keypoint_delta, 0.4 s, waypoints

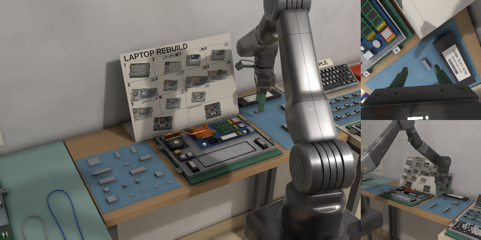R 290 785 1392, 0 100 -1, 5 1 100, 69. Base. Camera 835, 0 52 85, 100 1 0

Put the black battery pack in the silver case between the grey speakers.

R512505599543500510459499493 B500500500
